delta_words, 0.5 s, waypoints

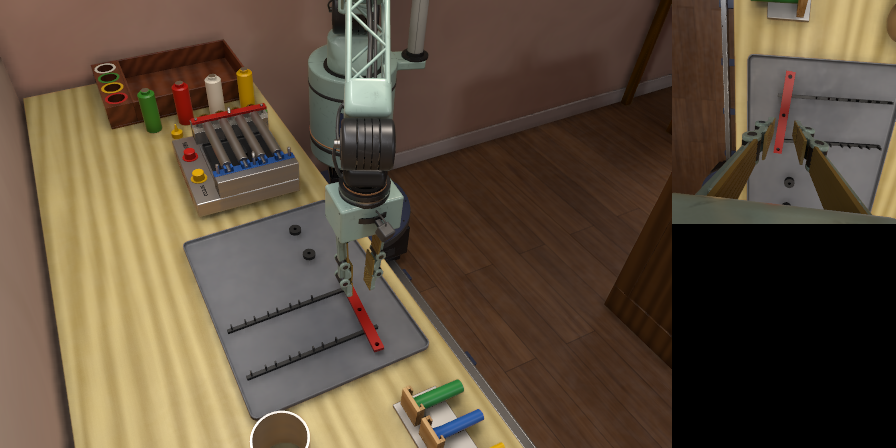R 50 875 770, -1 100 2, -93 0 -37, 37. Base. Camera 980, 0 68 73, 100 0 0

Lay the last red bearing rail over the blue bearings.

R right 5 down 38 near 8 tipnear 1 cw 1 B500500500
